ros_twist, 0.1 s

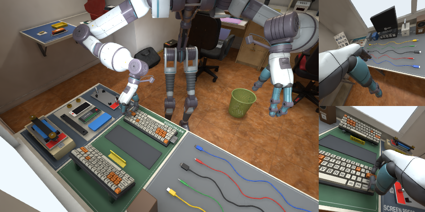R 519 -384 39, 10 7 -99, 65 -76 1, 0, tips 24 43 133, 27 72 136, 9 55 82. L 731 162 290, 0 0 -100, -100 0 0, 119, tips 21 14 152, 30 -130 154, 6 -130 154. Base. Camera 1177 -274 722, -71 5 -70, 8 100 -1

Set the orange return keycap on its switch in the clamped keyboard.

right_twist: {linear: {x: -0.007, y: 0.008, z: -0.016}, angular: {x: 0.00, y: 0.00, z: 0.00}}
right_gripper: {position: 0.000}
right_thumb: {thumb_x: 0.000, thumb_y: 0.000, thumb_z: 0.000}
right_index: {index_x: 0.000, index_y: 0.000, index_z: 0.000}
right_middle: {middle_x: 0.000, middle_y: 0.000, middle_z: 0.000}
left_twist: {linear: {x: 0.000, y: 0.000, z: 0.000}, angular: {x: 0.00, y: 0.00, z: 0.00}}
left_gripper: {position: 0.119}
left_thumb: {thumb_x: 0.000, thumb_y: 0.000, thumb_z: 0.000}
left_index: {index_x: 0.000, index_y: 0.000, index_z: 0.000}
left_middle: {middle_x: 0.000, middle_y: 0.000, middle_z: 0.000}
cmd_vel: {linear: {x: 0.000, y: 0.000}, angular: {z: 0.00}}
